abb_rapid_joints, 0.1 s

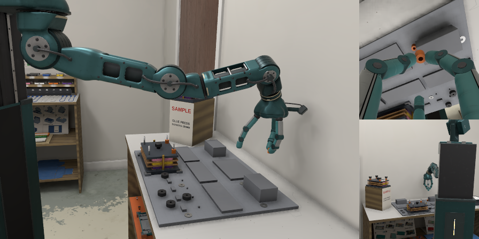R joints -10 71 35 26 -80 131, 702 152 143, 1 -7 -100, -50 -87 6, 61, tips 0 -13 153, 16 9 155, -74 42 152. Torso joints 582. Base. Camera 567 -718 425, -16 96 -24, 98 17 3
MoveAbsJ [-10.4,71.0,35.2,26.2,-80.4,130.8], vmax, fine, tool0;
g_MoveTo 61.3;
Set_thumb [0.0,-13.3,153.1];
Set_index [16.0,9.3,154.7];
Set_middle [-73.6,42.5,152.4];
Set_torso [581.7];
Set_base [0.0,0.0,0.0];

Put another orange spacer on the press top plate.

MoveAbsJ [-10.4,70.9,34.8,26.2,-79.9,130.6], vmax, fine, tool0;
g_MoveTo 58.0;
Set_thumb [0.0,-11.3,152.3];
Set_index [13.9,8.2,153.6];
Set_middle [-73.3,42.4,152.5];
Set_torso [601.1];
